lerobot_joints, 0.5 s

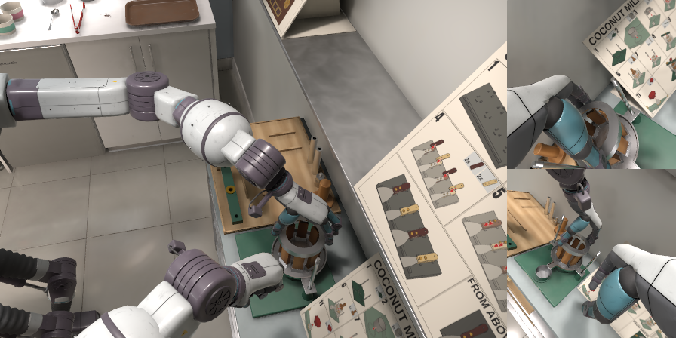R joints 129 74 -91 108 85 -62 17, 723 -381 242, 0 0 -100, 94 33 0, 13, tips 21 34 153, 23 82 155, 9 54 93. L joints 112 3 -75 69 53 -74 44, 882 -226 175, 0 0 -100, -94 35 0, 114, tips 21 10 153, 30 -124 155, 6 -124 154. Torso joints 419. Base. Camera 633 -705 1027, 16 63 -76, 98 -22 2
{"right_j1.pos": 129.1, "right_j2.pos": 73.7, "right_j3.pos": -90.6, "right_j4.pos": 108.3, "right_j5.pos": 85.2, "right_j6.pos": -62.3, "right_j7.pos": 17.3, "right_grip.pos": 11, "right_thumb_x.pos": 21.4, "right_thumb_y.pos": 34.4, "right_thumb_z.pos": 153.1, "right_index_x.pos": 22.8, "right_index_y.pos": 82.0, "right_index_z.pos": 154.9, "right_middle_x.pos": 8.8, "right_middle_y.pos": 54.1, "right_middle_z.pos": 93.1, "left_j1.pos": 112.0, "left_j2.pos": 3.5, "left_j3.pos": -75.2, "left_j4.pos": 68.8, "left_j5.pos": 52.7, "left_j6.pos": -73.7, "left_j7.pos": 44.3, "left_grip.pos": 96, "left_thumb_x.pos": 21.5, "left_thumb_y.pos": 10.2, "left_thumb_z.pos": 152.9, "left_index_x.pos": 30.0, "left_index_y.pos": -123.6, "left_index_z.pos": 154.5, "left_middle_x.pos": 6.1, "left_middle_y.pos": -124.5, "left_middle_z.pos": 154.3, "t1.pos": 418.5, "forward.pos": 0.0, "left.pos": 0.0, "turn_left.pos": 0.0}

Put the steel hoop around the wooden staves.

{"right_j1.pos": 129.1, "right_j2.pos": 73.7, "right_j3.pos": -90.6, "right_j4.pos": 108.4, "right_j5.pos": 85.2, "right_j6.pos": -62.3, "right_j7.pos": 17.3, "right_grip.pos": 11, "right_thumb_x.pos": 21.4, "right_thumb_y.pos": 34.6, "right_thumb_z.pos": 153.1, "right_index_x.pos": 23.1, "right_index_y.pos": 82.5, "right_index_z.pos": 155.1, "right_middle_x.pos": 8.8, "right_middle_y.pos": 54.1, "right_middle_z.pos": 93.3, "left_j1.pos": 112.0, "left_j2.pos": 3.2, "left_j3.pos": -75.8, "left_j4.pos": 68.6, "left_j5.pos": 52.0, "left_j6.pos": -73.8, "left_j7.pos": 44.2, "left_grip.pos": 83, "left_thumb_x.pos": 21.6, "left_thumb_y.pos": -5.0, "left_thumb_z.pos": 156.0, "left_index_x.pos": 29.2, "left_index_y.pos": -115.0, "left_index_z.pos": 156.1, "left_middle_x.pos": 5.8, "left_middle_y.pos": -117.3, "left_middle_z.pos": 155.2, "t1.pos": 418.6, "forward.pos": 0.1, "left.pos": 0.0, "turn_left.pos": 0.0}
